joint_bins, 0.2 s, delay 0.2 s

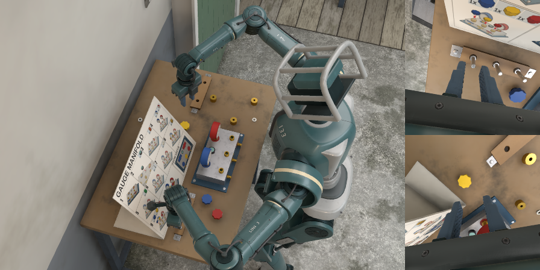R joints 106 28 -106 87 -76 83 -95, 504 -117 172, 0 0 -100, -48 -88 0, 34. L joints 100 70 -113 114 -93 76 -131, 396 324 72, 0 0 -100, 8 -100 0, 24. Torso joints 387. Base. Camera 80 984 1784, 17 -51 -85, -95 -30 -1

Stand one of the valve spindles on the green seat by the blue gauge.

128 128 128 128 128 128 128 80 123 126 127 127 124 123 130 55 128 128 128 128
